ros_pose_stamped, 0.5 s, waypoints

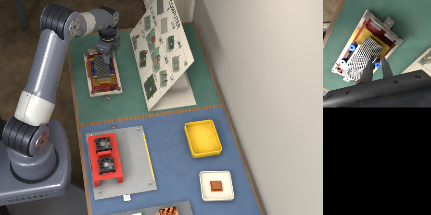R 375 425 878, 0 0 -100, 58 81 0, 23. Base. Camera 236 -845 2269, 17 57 -80, 98 -21 6
pose: {position: {x: 0.3753, y: 0.4245, z: 0.8776}, orientation: {x: -0.307, y: -0.952, z: 0.000, w: 0.000}}
gripper: {position: 0.0232}
base: {forward: 0.0000, left: 0.0000, turn_left: 0.000}

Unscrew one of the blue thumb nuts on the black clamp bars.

pose: {position: {x: 0.3809, y: 0.4259, z: 0.8782}, orientation: {x: -0.776, y: -0.630, z: 0.000, w: 0.000}}
gripper: {position: 0.0202}
